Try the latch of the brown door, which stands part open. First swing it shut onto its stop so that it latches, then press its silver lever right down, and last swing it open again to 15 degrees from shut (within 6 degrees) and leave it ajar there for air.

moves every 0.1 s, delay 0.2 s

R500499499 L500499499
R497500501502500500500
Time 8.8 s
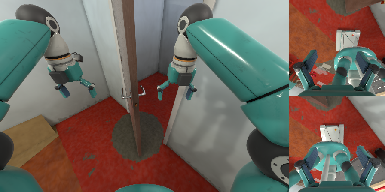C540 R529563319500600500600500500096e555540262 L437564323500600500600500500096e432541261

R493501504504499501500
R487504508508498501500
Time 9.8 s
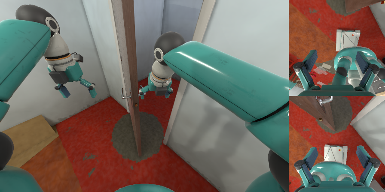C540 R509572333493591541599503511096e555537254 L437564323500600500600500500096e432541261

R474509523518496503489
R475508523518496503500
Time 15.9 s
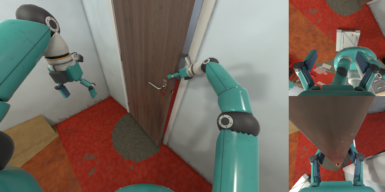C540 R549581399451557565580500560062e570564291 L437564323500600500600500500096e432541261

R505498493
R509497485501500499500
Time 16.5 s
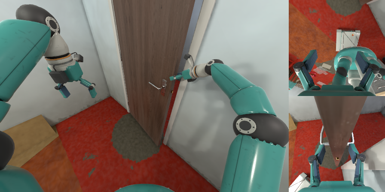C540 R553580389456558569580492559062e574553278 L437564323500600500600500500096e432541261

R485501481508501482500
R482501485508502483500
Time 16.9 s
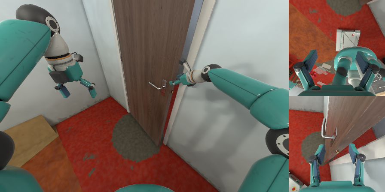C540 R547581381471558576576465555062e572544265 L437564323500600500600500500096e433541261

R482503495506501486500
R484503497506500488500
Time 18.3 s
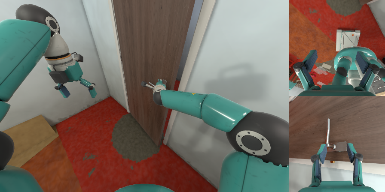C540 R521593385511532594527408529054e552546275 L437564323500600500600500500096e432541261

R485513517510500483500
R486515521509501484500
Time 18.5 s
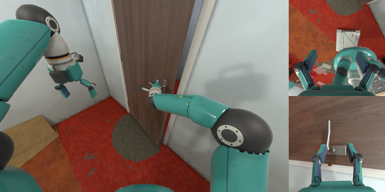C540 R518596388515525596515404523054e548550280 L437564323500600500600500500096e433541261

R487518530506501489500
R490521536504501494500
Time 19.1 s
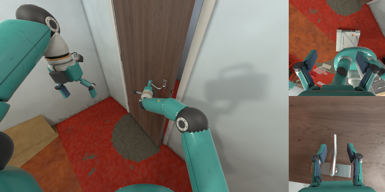C540 R512608409519512597497401513054e537569296 L437564323500600500600500500096e432541261

R507501517
R505500512
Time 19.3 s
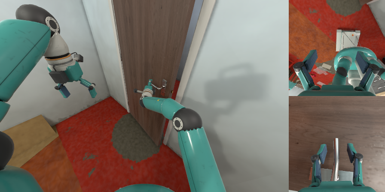C540 R513608412519512597497401513054e536572299 L437564323500600500600500500096e432541261

R503499506
hold
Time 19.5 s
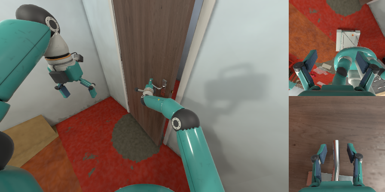C540 R515609415519512597497401513054e536575300 L437564323500600500600500500096e432541261

hold
R500498499500500500460
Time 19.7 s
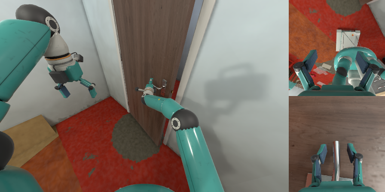C540 R515609416519512597497401513054e536575301 L437564323500600500600500500096e432541261

R500498499500500500460
R500498499500500500460
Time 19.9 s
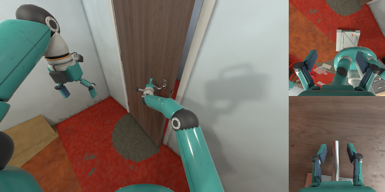C540 R515609416519512597497401513054e537575301 L437564323500600500600500500096e432541261

R500499499500500500460
R500499500500500500467
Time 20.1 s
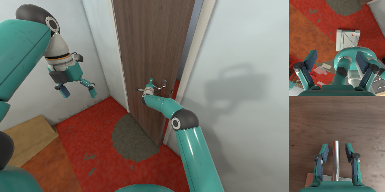C540 R515609416519512597497401513034e537575300 L437564323500600500600500500096e432541261

hold
hold
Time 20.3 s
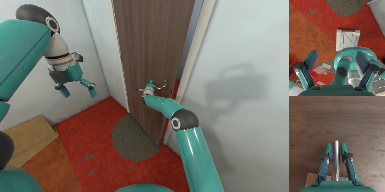C540 R515609416519512597497401513016e536575301 L437564323500600500600500500096e432541261

hold
hold
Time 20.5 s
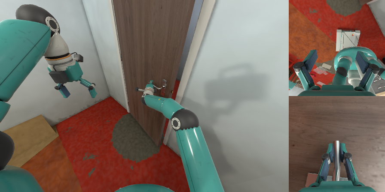C540 R515609416519512597497401513015e536575301 L437564323500600500600500500096e432541261

hold
hold
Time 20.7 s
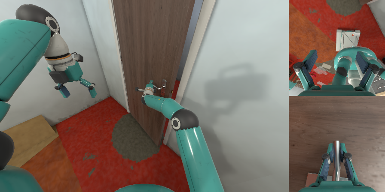C540 R515609416519512597497401513015e536575301 L437564323500600500600500500096e432541261

R501498501
R503499503499499499500
R506501505497498498500
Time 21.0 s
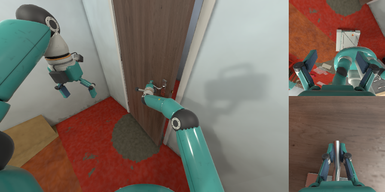C540 R515609416519512597497401513015e537575301 L437564323500600500600500500096e432541261

R508504506495498496500
R508508506492498494500
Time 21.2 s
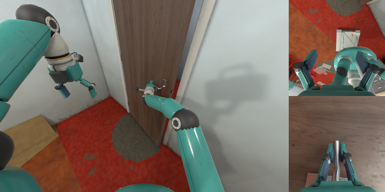C540 R517609417517514597495401515015e537575301 L437564323500600500600500500096e432541261

R508511505490498492500
R509512504488499490500
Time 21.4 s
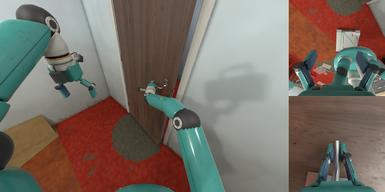C540 R519611418517519597490403521015e539575301 L437564323500600500600500500096e432541261

R509513503487499489500
R510512503488498490500
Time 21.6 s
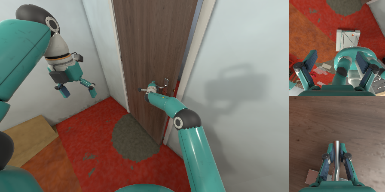C540 R520613419517525595485405527015e539576302 L437564323500600500600500500096e432541261

R510512502488498491500
R511511503489498491500
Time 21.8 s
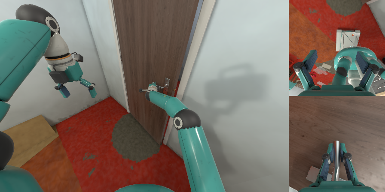C540 R522616420518532593478409535015e540577302 L437564323500600500600500500096e432541261

R512510503490498492500
R515507507493497494500
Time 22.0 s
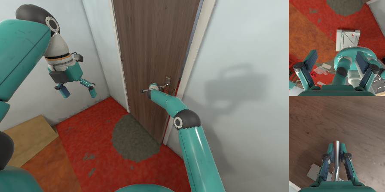C540 R524618420519538591471414542015e540578303 L437564323500600500600500500096e432541261

R519503512496496497500
R519501514499496498500
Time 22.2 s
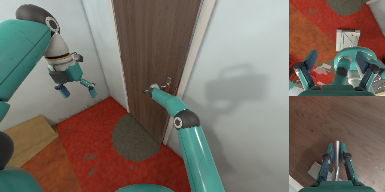C540 R527619421519542589466418546015e541580304 L437564323500600500600500500096e433541261

R516501512500497499500
R510500508500498500500
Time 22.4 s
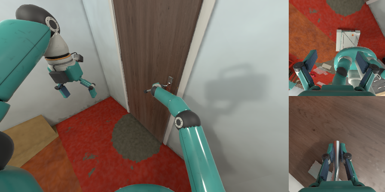C540 R532620425516543589463419545015e543582305 L437564323500600500600500500096e432541261

R506499505
R505499504500499500500
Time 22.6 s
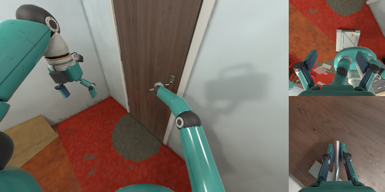C540 R534620427515543589463419545015e544584306 L437564323500600500600500500096e432541261

R506500504500499500500
R504497504502499502500
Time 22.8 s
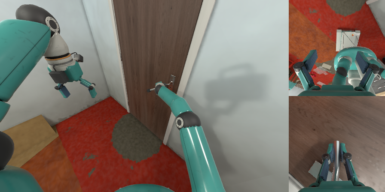C540 R535620428514542589463418544015e545585307 L437564323500600500600500500096e432541261

R502492506507500506500
R502490507510501509500
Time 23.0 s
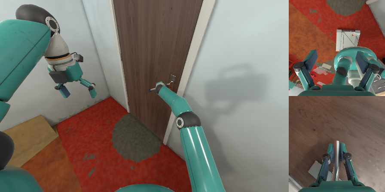C540 R535619428512542590464417543015e546585307 L437564323500600500600500500096e433541262

R502490506510501509500
R503491506509501509500
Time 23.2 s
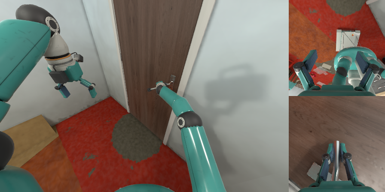C540 R534617429509536593470412537015e547584307 L437564323500600500600500500096e433541262

R503490505509501509500
R503491505509501509500
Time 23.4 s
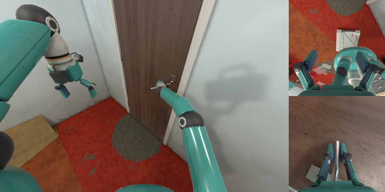C540 R534614430507529596477407530015e548583306 L437564323500600500600500500096e433541262

R503490505509501509500
R504490505509501510500
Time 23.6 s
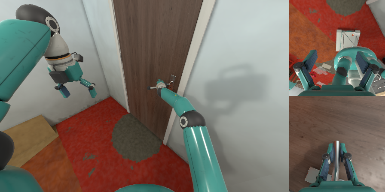C540 R533612430505523597483404524015e548582306 L437564323500600500600500500096e433541262

R504489505510501510500
R504491504508501508500
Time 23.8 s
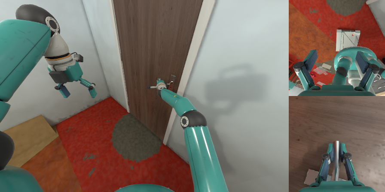C540 R533611430504519598488403519015e549582306 L437564323500600500600500500096e433541262

R504495504
hold
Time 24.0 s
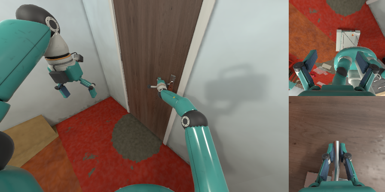C540 R533609430502513599493401514015e550582306 L437564323500600500600500500096e433541262

hold
R503503502497502497500
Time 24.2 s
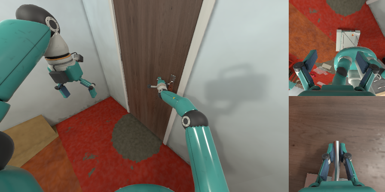C540 R533609430502513599494401513015e550582306 L437564323500600500600500500096e433541262

R502507500493503493500
R502510499491502491500
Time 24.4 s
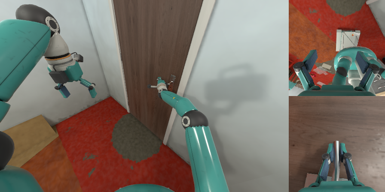C540 R533610430503515599492401515015e550582305 L437564323500600500600500500096e433541261

R503510499491501491500
R503509498491501491500
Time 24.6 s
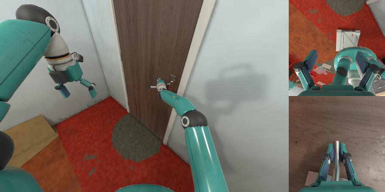C540 R533612429506522597484404523015e549582305 L437564323500600500600500500096e433541261

R503509498491501491500
R504509497491500491500
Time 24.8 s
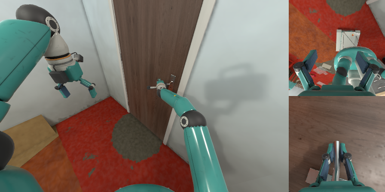C540 R534615429508528596478407529015e548582305 L437564323500600500600500500096e433541261

R504509497490500490500
R505509496490501489500
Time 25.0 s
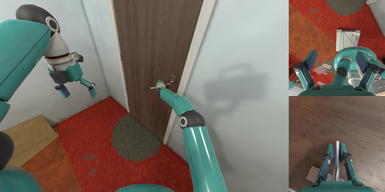C540 R534617428509534593472411535015e547583305 L437564323500600500600500500096e433541261

R506509496490501489500
R507510495489501488500
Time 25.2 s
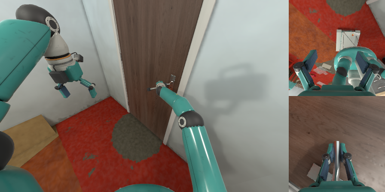C540 R534618428512539591467415540015e546584306 L437564323500600500600500500096e433541261

R508510494488500487500
R509510493487500487500
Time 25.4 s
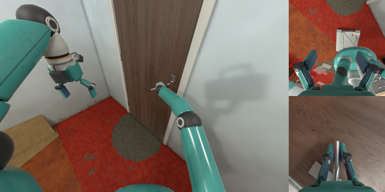C540 R535621427515545588460421547015e545585306 L437564323500600500600500500096e433541261

R508509493488501488500
R506505495493501492500
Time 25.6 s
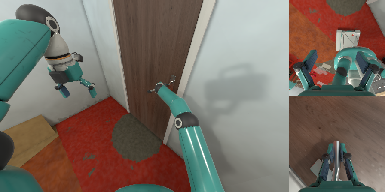C540 R537624425520552583452432555015e543587307 L437564323500600500600500500096e433541261

hold
R502502495
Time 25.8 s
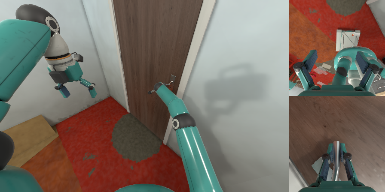C540 R537624425522554581450434557015e542590308 L437564323500600500600500500096e433541261

R498502492498502498500
R491501487499504499500
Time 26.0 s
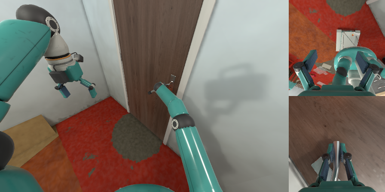C540 R537624425522553582450434556015e541589308 L437564323500600500600500500096e433541261

R484500483500505501500
R480497483503505504500
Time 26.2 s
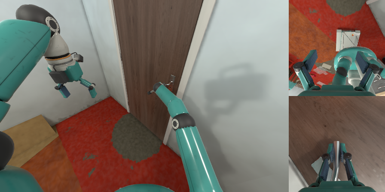C540 R535624423523553581451434557015e541587307 L437564323500600500600500500096e432541261

R479493486507504507500
R479490490510504509500
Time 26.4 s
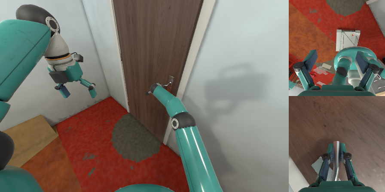C540 R531624420525552581454432558015e539584305 L437564323500600500600500500096e433541261

R478489491511504510500
R477488490511504510500
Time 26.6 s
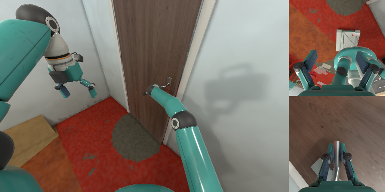C540 R526622418525548584460426554015e538580303 L437564323500600500600500500096e433541261

R476487489511504510500
R477487489512504509500
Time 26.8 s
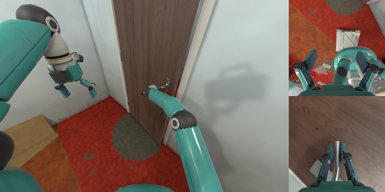C540 R521620416524543587467419549015e537578302 L437564323500600500600500500096e432541261

R478487490512504509500
R479486490512504509500
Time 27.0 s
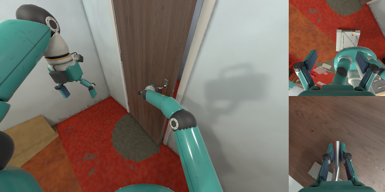C540 R516618414524537590474413542015e535576301 L437564323500600500600500500096e433541261

R478486490512504509500
R478486489512504509500
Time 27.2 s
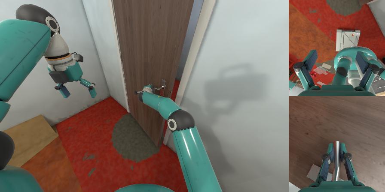C540 R512615413525530592481408535015e532576300 L437564323500600500600500500096e433541261

R478487489512504508500
R481488490511504507500
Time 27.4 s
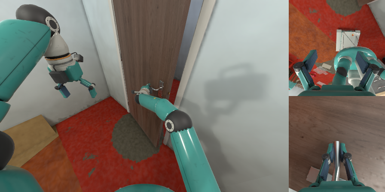C540 R507613411526523594488404527015e529575299 L437564323500600500600500500096e432541261

R485489492509503506500
R489492494507502504500
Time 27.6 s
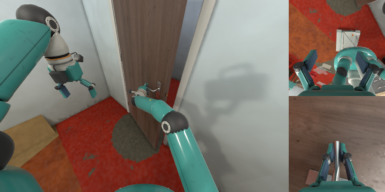C540 R503611409528517594494402520015e526576298 L437564323500600500600500500096e433541261

R493495496504501502500
hold
